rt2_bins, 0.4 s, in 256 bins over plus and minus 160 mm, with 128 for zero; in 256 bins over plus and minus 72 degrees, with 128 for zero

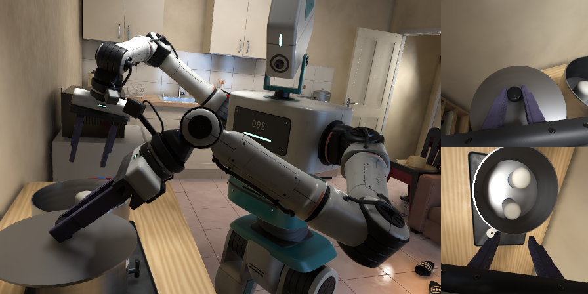R 521 -213 317, 14 -22 -97, 92 -33 21, 62. L 663 99 318, 65 -40 -64, -52 -86 0, 31. Base. Camera 798 592 585, -64 -73 -25, -76 64 10

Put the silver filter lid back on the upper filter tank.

0 118 109 136 132 98 141 132 100 61 129 128 128 113 254 128 128 128
